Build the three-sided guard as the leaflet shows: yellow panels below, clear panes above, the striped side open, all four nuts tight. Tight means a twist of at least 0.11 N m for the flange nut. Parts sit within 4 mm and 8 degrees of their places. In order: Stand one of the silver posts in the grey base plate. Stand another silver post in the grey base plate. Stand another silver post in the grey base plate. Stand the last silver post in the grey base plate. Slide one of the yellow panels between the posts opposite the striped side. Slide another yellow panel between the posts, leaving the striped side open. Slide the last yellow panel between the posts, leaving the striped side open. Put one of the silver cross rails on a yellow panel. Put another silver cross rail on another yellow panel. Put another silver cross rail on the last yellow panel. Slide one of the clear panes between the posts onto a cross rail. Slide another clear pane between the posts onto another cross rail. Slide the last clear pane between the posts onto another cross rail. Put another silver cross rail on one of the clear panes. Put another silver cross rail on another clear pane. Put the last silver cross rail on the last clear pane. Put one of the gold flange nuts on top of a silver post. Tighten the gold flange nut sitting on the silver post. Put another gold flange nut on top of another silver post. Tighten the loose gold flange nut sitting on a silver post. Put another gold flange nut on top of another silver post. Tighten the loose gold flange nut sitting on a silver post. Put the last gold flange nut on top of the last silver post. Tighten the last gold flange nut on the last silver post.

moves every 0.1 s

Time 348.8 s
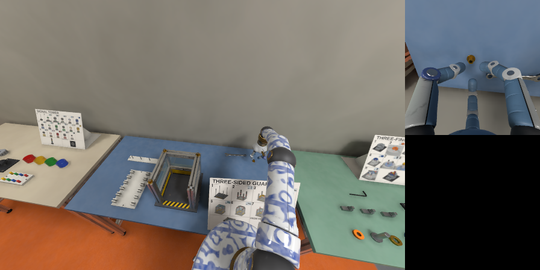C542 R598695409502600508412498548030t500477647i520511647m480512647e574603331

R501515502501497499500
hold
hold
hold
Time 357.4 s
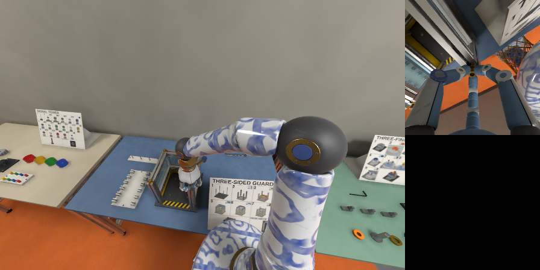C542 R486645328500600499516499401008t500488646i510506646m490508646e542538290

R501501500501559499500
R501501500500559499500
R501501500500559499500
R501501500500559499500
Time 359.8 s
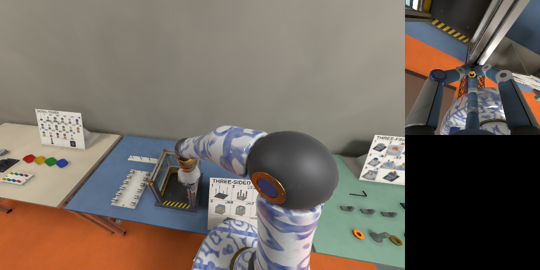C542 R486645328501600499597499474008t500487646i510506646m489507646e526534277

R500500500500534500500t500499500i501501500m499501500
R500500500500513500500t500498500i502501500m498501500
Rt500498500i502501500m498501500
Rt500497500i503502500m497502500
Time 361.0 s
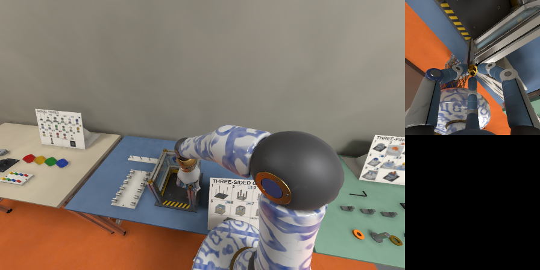C542 R486644328501600500593499537020t500482647i516509646m484509646e528534277

R500500499499443501500
R500500500500444500500
R501500500500444500500
R501500500499443500500
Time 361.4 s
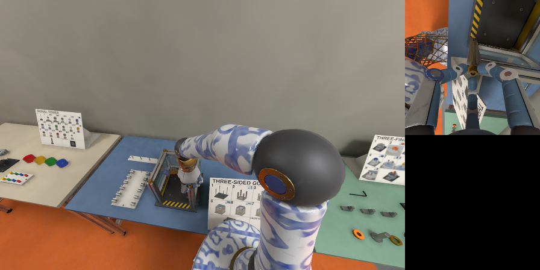C542 R486644328501600500535500594020t500482647i516509646m484509646e529534278

R500500500499443501500
R500500500500444501500
R500500500500444500500
R501499500500444500500
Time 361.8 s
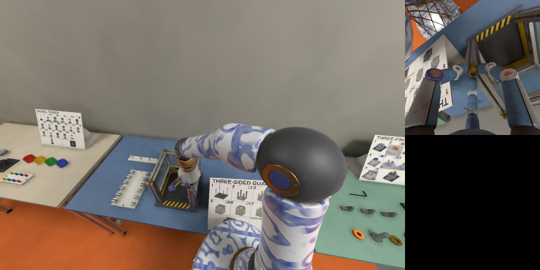C542 R486645328501600499454501589020t500482647i516509646m484509646e530534279

R500500500499444500500
R500500500499444500500
R500500500499444500500
R500500500500444501500e508501506
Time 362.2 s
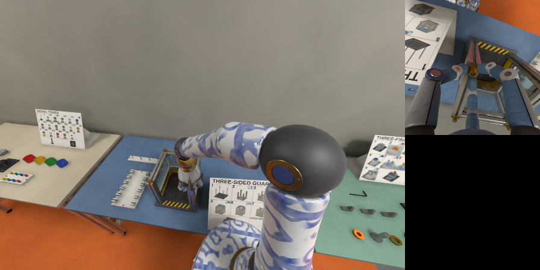C542 R486644328501600499404502527020t500482647i516509646m484509646e532535281

R500500500500444501500
R501499500500444500500
R500500500500444500500
R500500500499444500500
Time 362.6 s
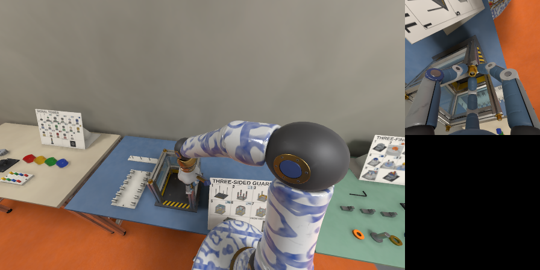C542 R486644328501600500415501447020t500482647i516509646m484509646e535535283

R500500500499444500500
R500500500500444500500
R500500500500444501500
R500500500499448501500t500503500i498499500m502499500
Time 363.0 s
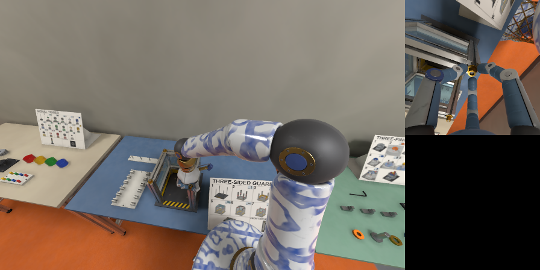C542 R486645328501600500482500402020t500482647i516509646m484509646e538536287

R500501500500467500500t500505500i496498500m504498500
R500502500500487500500t500505500
Rt500505500i496498500m504498500
R500500500500504500500t500500499i496497500m504498500
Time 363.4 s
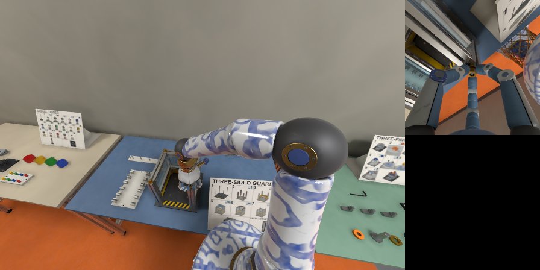C542 R486645328501600500512500401012t500486647i512507647m487507646e540537288

R500500500500524500500t500499500i496497500m504498500
R500500499500544500500t500504498i497498498m503498498
R501500500501554500500t500510496i491496494m508494494
R501500500501557499500t500515493i485494490m513490490
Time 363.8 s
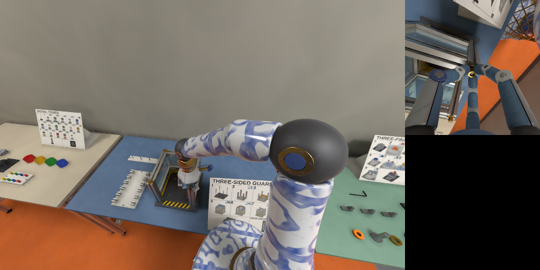C542 R486645328501600500460500409009t500487646i511505646m489507646e537536286

R500500499500557499500i485493490m514489490
R500500500500556500500i486492491
R500499500500556500500
R500499500500556500500
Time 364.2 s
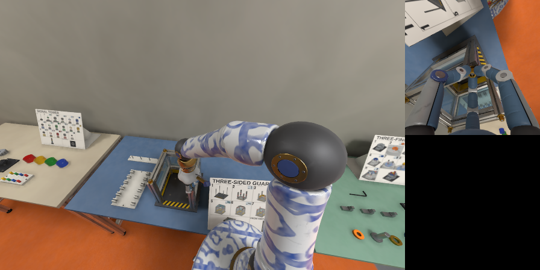C542 R486645328501600499405501469007t500488646i509506645m489507646e534535283

R500500500500556499500
R501499500500556499500
R501499500500556499500
R501500500500556500500
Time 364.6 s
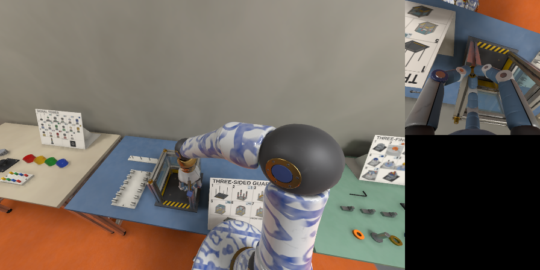C542 R486645328501600499413502549007t500489646i510506645m489507646e532535281

R501500500501556500500
R501500500500557499500
R501500500500557499500
R501500500500556500500
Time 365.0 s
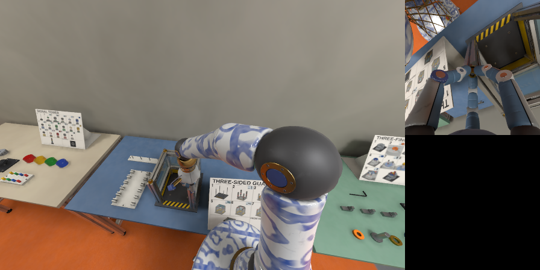C542 R486645328501600499477501597007t500489646i510506645m489507646e530535280

R501500500500556500500
R501500500500556499500
R501500499500556499500i486493492m514488491
R501500499501556500500
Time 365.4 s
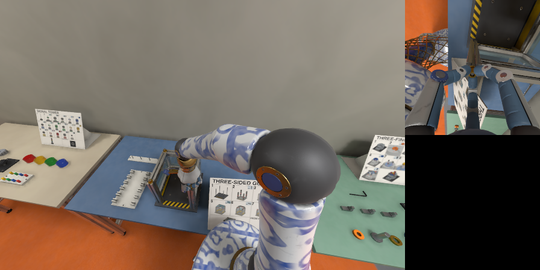C542 R486645328500600499556501583007t500489646i510506645m489507646e528534278

R501500499501556500500
R501500499500557499500
R501500500500556499500
R501500499500556500500t500509495i489495494m510491493
